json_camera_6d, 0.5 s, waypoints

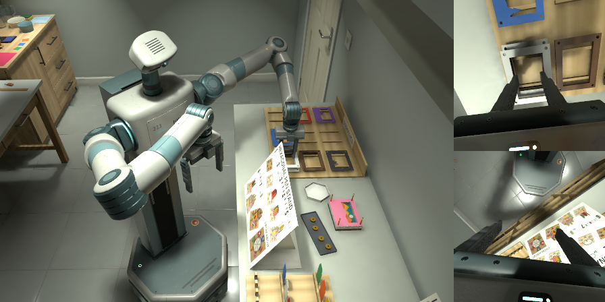R -76 91 1237, 2 75 67, 71 -48 52, 128. L 284 22 1715, 2 75 66, 100 -2 -1, 51. Base. Camera 1227, -3 -75 -67
{"right": {"position": [-0.076, 0.091, 1.237], "rotation": [-0.709, -0.459, 0.536, 0.705, -0.484, 0.518], "gripper": 0.128}, "left": {"position": [0.284, 0.022, 1.715], "rotation": [-0.001, -0.664, 0.747, 1.000, -0.017, -0.014], "gripper": 0.051}, "base": [0.000, 0.000, 0.000]}

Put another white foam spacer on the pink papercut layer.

{"right": {"position": [-0.076, 0.091, 1.237], "rotation": [-0.709, -0.459, 0.536, 0.705, -0.485, 0.517], "gripper": 0.128}, "left": {"position": [0.283, 0.011, 1.705], "rotation": [0.000, -0.665, 0.747, 1.000, -0.015, -0.014], "gripper": 0.054}, "base": [0.000, 0.000, 0.000]}
